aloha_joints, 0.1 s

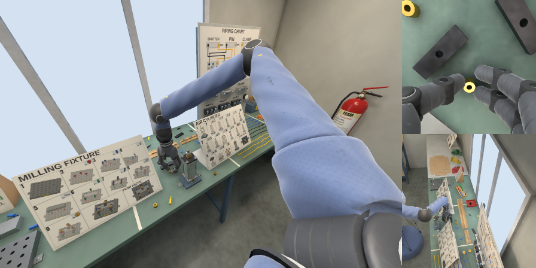R joints 113 30 -125 115 -61 9 -61, 688 -142 25, 0 0 -100, -62 -79 0, 11, tips 0 -17 176, 15 17 178, -15 18 178. Torso joints 639. Base. Camera 135 -47 633, 73 -39 -57, -47 -88 0
[1.979, 0.526, -2.189, 1.999, -1.069, 0.157, -1.071, 0.07, 0.000, -0.017, 0.176, 0.015, 0.017, 0.178, -0.015, 0.018, 0.178, 0.639, 0.000, 0.000, 0.000]

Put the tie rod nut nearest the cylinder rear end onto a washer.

[1.973, 0.525, -2.190, 1.997, -1.066, 0.151, -1.072, 0.01, 0.000, -0.010, 0.174, 0.015, 0.012, 0.177, -0.015, 0.013, 0.176, 0.639, 0.000, 0.000, 0.000]
